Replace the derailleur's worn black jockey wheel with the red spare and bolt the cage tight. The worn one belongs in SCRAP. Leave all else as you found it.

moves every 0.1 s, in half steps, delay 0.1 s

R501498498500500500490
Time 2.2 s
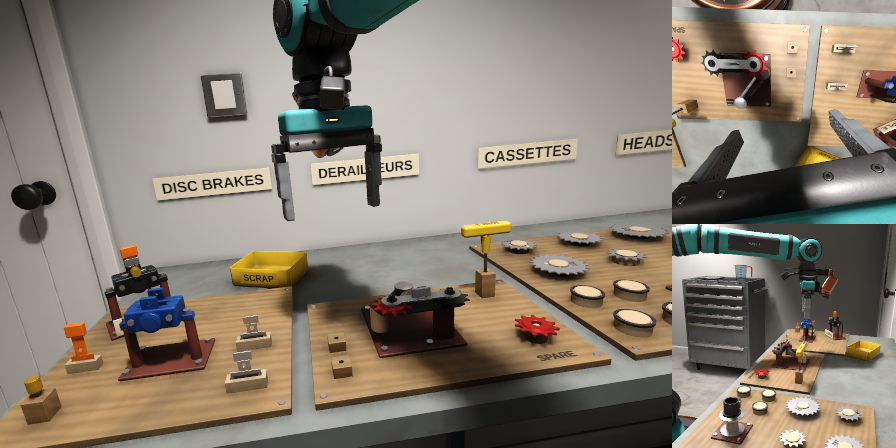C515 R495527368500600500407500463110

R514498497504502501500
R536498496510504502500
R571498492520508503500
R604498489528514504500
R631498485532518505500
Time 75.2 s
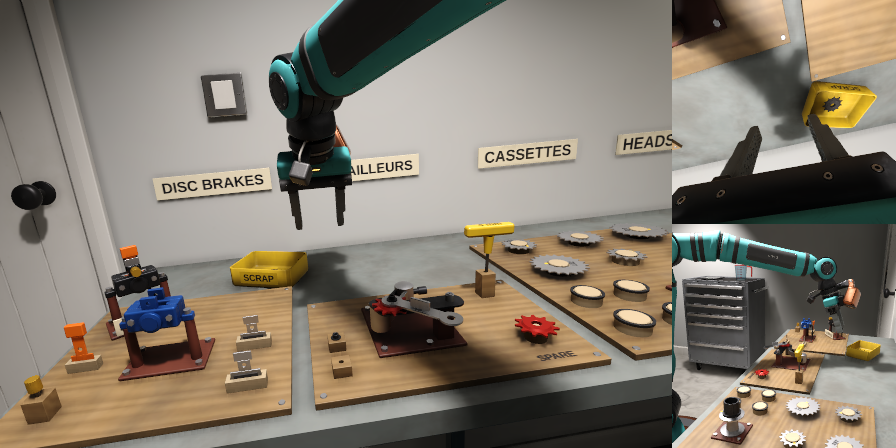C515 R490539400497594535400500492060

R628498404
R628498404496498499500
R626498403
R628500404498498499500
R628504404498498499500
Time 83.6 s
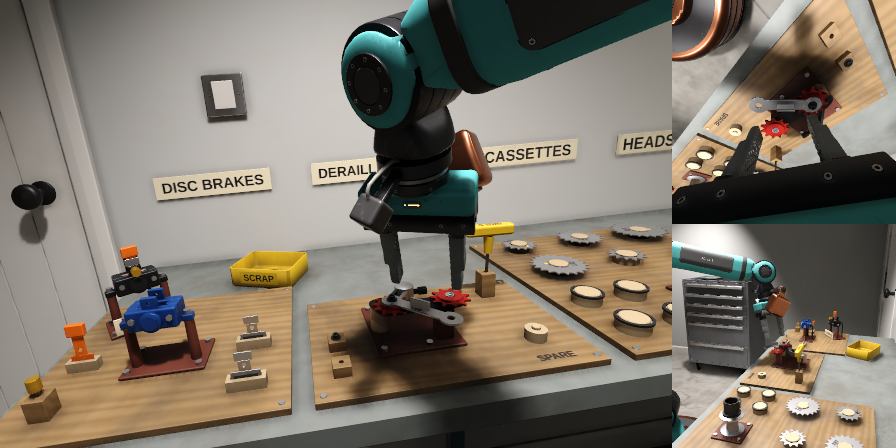C515 R520545347516595527414501551058

hold
hold
hold
hold
hold
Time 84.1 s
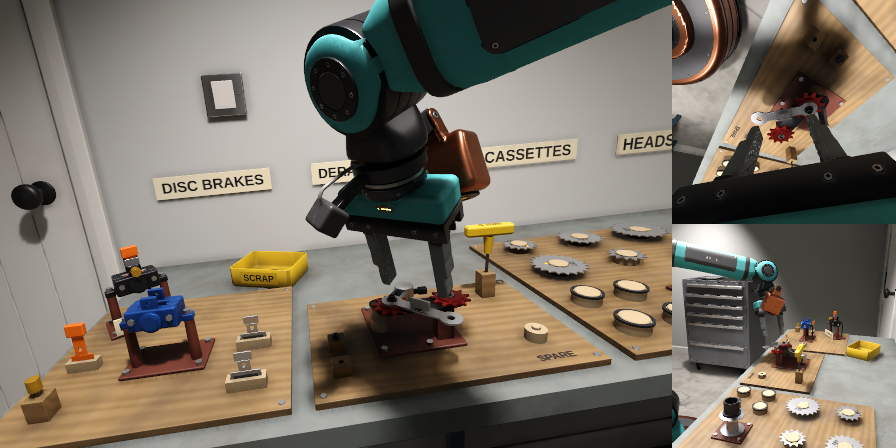C515 R518544345520594526421500561058

R504508501500500500492
R505518504
R506528506500500500492
R506530506500500500492
R506528506
R506526506500500500492
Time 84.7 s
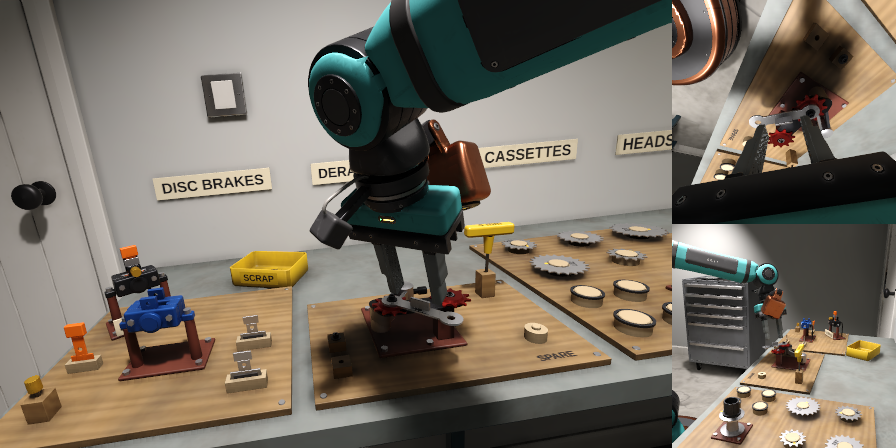C515 R518548346520595526421500561042

hold
hold
hold
hold
R501498498500500500466
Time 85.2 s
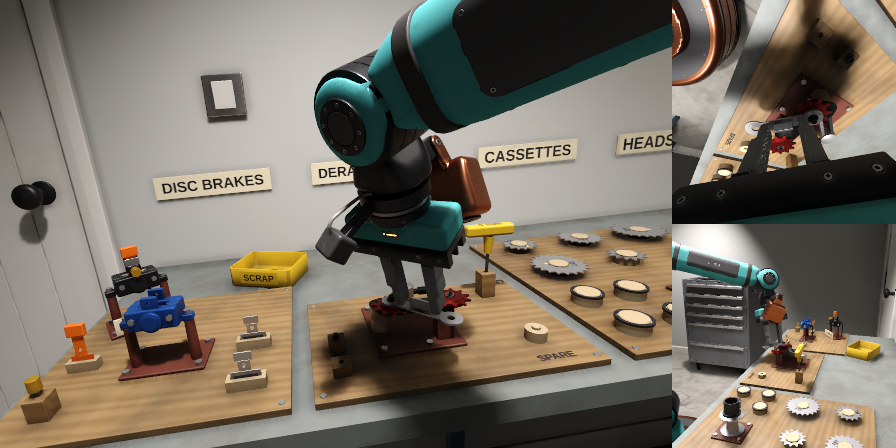C515 R519551347520595526421500561034

hold
hold
hold
R503498499500498500500
R504498501497488497500
R504496506496476492500
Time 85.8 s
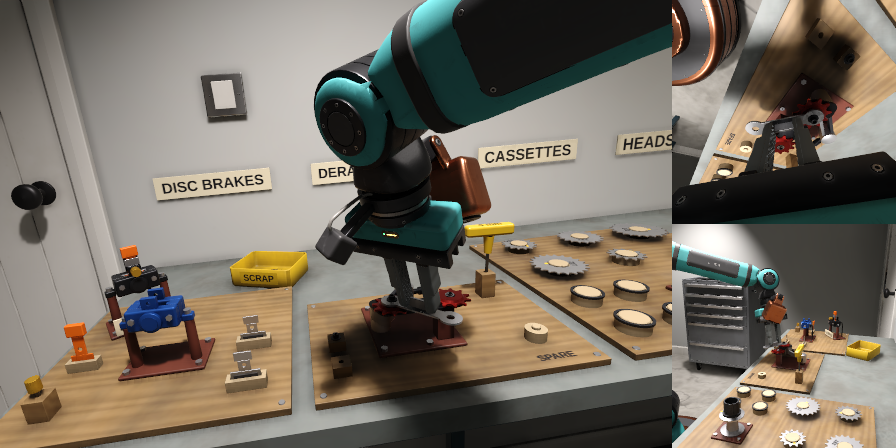C515 R519551347520595526420500560023

R505496508495464490500
R507494511495458490500
R507496511496454492500
R506496513496452492500
R506496513498452495500
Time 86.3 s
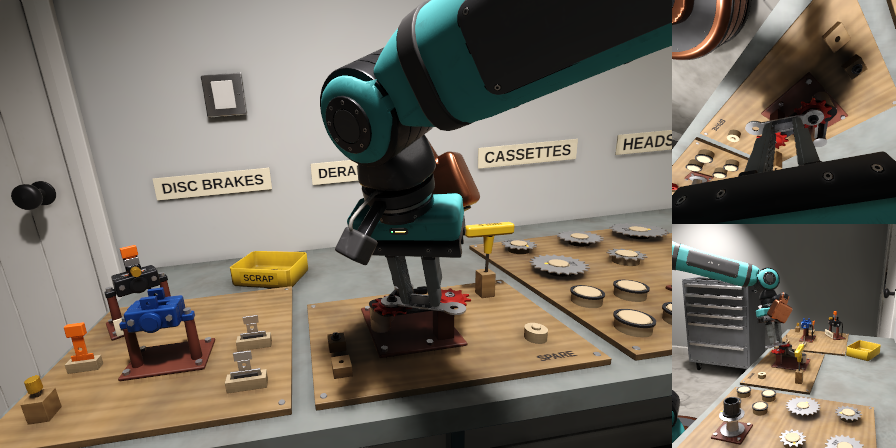C515 R520551349519594527409506540023

R503498514499452497500
R503498514501454498500
R503498514501454498500
R502498511501458498500
R501498509500464500500
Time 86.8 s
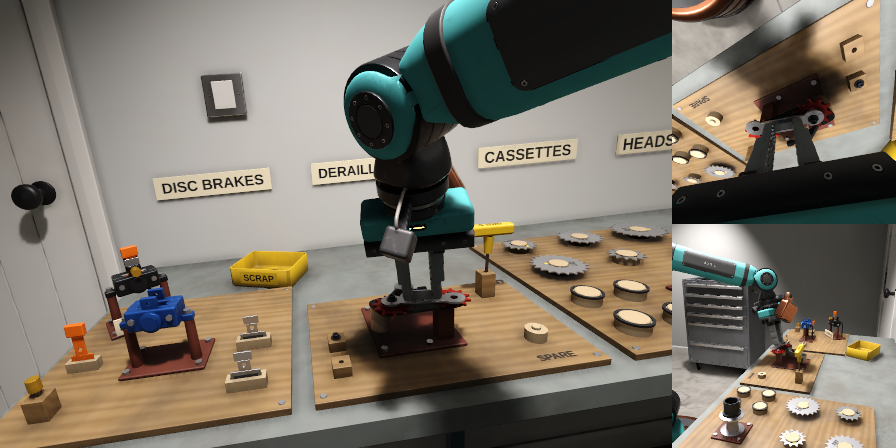C515 R521551352511594531401508511023

R502500507501474504500
R501502504501480509500
R501504503502486513500
R501504503502488513500
R501504503501490509500
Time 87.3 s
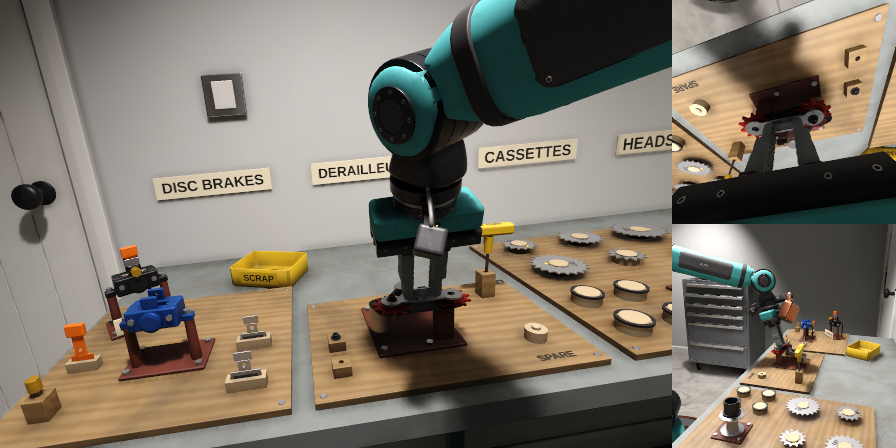C515 R521551354501594533400503494023

R501504503499490504500
R501504503499490502500
R501502503499490502500
hold
hold
